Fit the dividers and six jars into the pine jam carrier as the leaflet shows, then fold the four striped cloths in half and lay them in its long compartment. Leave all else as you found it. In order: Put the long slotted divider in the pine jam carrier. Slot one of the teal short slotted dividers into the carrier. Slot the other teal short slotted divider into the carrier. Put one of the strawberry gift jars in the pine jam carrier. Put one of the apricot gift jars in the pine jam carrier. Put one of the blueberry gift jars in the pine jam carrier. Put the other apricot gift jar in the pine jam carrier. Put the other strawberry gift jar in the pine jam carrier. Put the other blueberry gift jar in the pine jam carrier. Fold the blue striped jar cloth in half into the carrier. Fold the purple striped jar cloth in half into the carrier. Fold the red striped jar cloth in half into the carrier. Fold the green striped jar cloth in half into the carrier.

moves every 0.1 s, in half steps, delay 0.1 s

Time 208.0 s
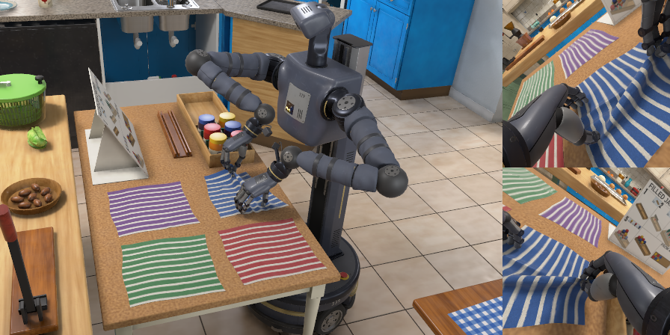C531 R498747651499599489403497474000t516545622i521558625m504557624r488552621l472555609e462672706 L515755610494599509596503527063t515493625i521415625m504414625r487415622l472414609e613704574

L504504502t500487499i500507500m500504500l500503500
L506504500t501478497i500511499m500506499r500504500l500504500
Lt500501500i500501500m500503500r501500500l500499500
L502502499t500504500i500497500r500499500l500499500
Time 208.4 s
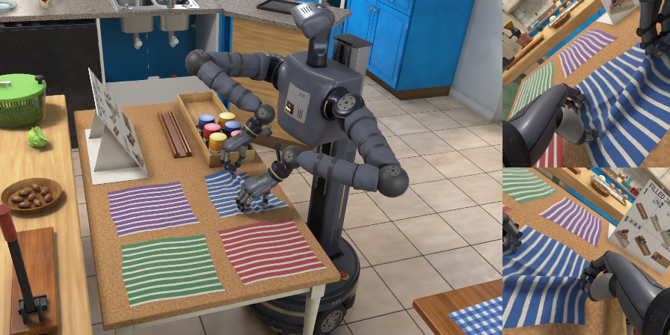C531 R498747651499599489403497474000t516545622i521558625m504557624r488552621l472555609e462672706 L516755610495599509596503527048t515483624i521423625m504419625r487420622l472418609e614704574

L503502500t499507501i500497501m500501501r500501500l500501500
L505502503t499505500r500501500l500501500
L505502503t499502501i500502500m500503500r500502500l500502500
L507502502t500496500i500503499m500501499r500505500l500505500
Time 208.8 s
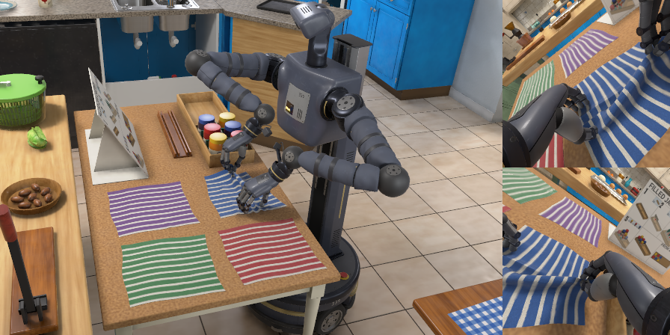C531 R498747651500599489403497474000t516545622i521558625m504557624r488552621l472555609e462672706 L516755610494599509596503527048t515483624i521421626m504420626r488421622l472419609e614703574

Lt500490499i500505499m500503499r500505500l500505500
L504502502t501485497i500507499m500504499r500504500l500504500
L504502502t500489498i500505500m500503500r500503500l500503500
Lt500504501i500499501m500499501r500501500l500501500
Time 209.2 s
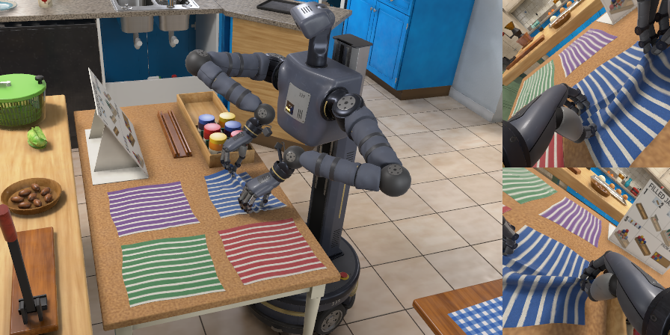C531 R498747651499599489403497474000t516545622i521558625m504557624r488552621l472555609e462672706 L517755610494599509596503527035t516475623i521426625m504423624r488426622l472424609e615703574

L504500502t499509502i500499501m500503501
L504500502t500503501i500501500m500500501r500503500l500503500
Lt500495500i500504500m500502500
L503502500t500495499r500503500l500503500
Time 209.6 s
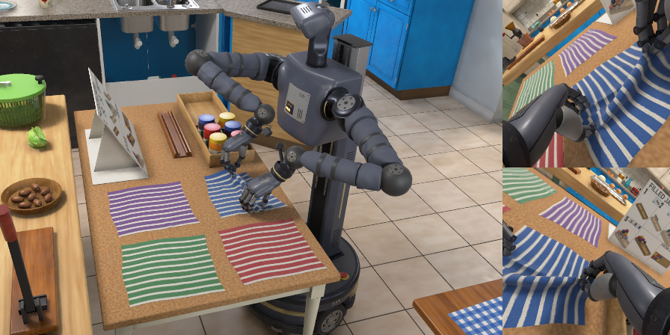C531 R498747651499599489403497474000t516545622i521558625m504557624r488552621l472555609e462672706 L518755610494599509596503527036t515476624i521427625m504424626r488428622l472426609e616703574

Lt500498500r500502500l500502500
Lr500503500l500502500
Lt500502501r500502500
Lm500502500l500502500
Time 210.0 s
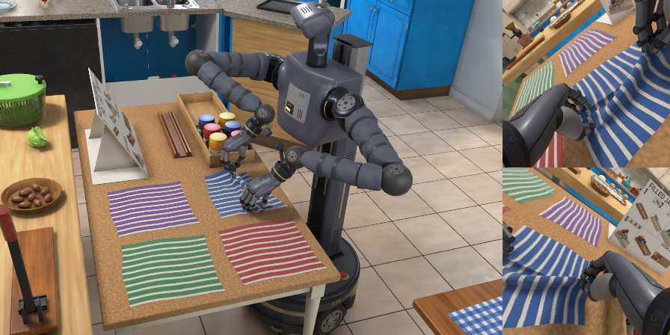C531 R498747651500599489403497474000t516545622i521558625m504557624r488552621l472555609e462672706 L518755610494599509596503527031t515472624i521430626m504424625r488431622l472429609e616703574

Lr500501500
L501502502500500503500m500502500
L501502502498500507500
L501500502498498507500m500502500
L497502500500498506500r500501500l501501500
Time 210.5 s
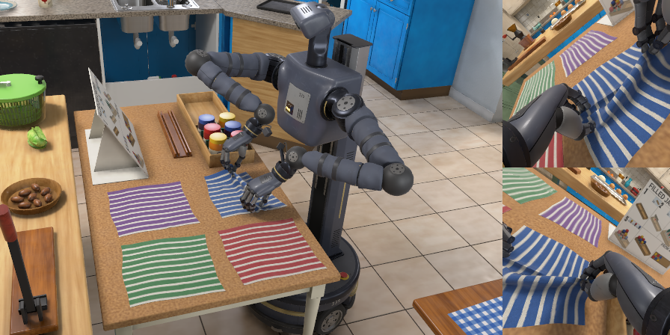C531 R498747651500599489403497474000t516545622i521558625m504557624r488552621l472555609e462672706 L518755610492599508596506527029t515472624i521430626m504426625r488433622l472431609e617702575

L494502500500500503500
L493502498
L493502498
L492504497t500503500i500499500m500502500r500495500l500495500
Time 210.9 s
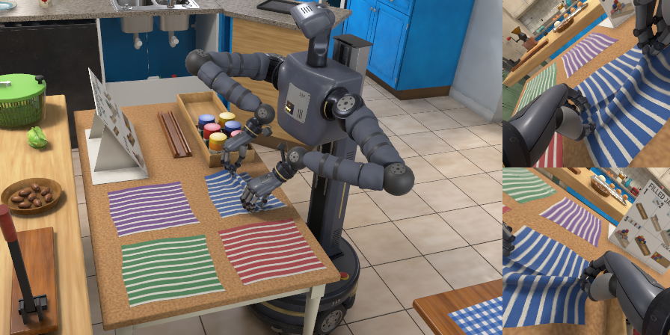C531 R498747651499599489403497474000t516545622i521558625m504557624r488552621l472555609e462672706 L517755610490599508596508527031t515475624i521430626m504427625r488434622l473432609e617703575

L490504498t500503500i500498500r500494500l500494500
Lt500501500i500500499m500503500r500497500l500497500
L495504497500500503500t501499500i500501500
L495504497t501498500r500501500
